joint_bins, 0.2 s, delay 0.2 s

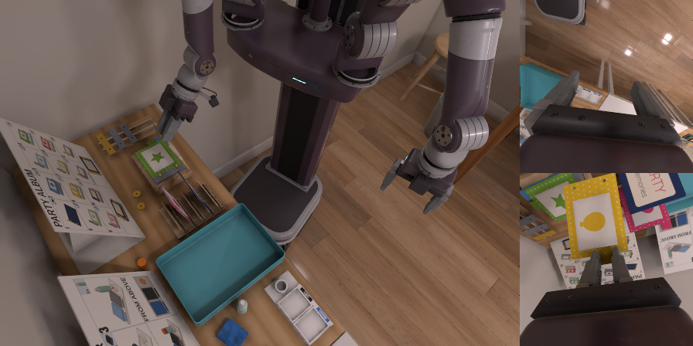R joints -15 29 20 124 37 -31 1, 465 -151 1051, 57 -17 -80, 38 92 7, 23. L joints 48 14 27 103 0 36 -48, 302 453 1110, 0 0 -100, 0 100 0, 94. Torso joints 858. Base. Camera 828 361 1765, -48 -27 -83, -56 82 6

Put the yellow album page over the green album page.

148 125 132 121 105 146 158 0 128 128 128 128 128 128 128 255 128 128 128 128
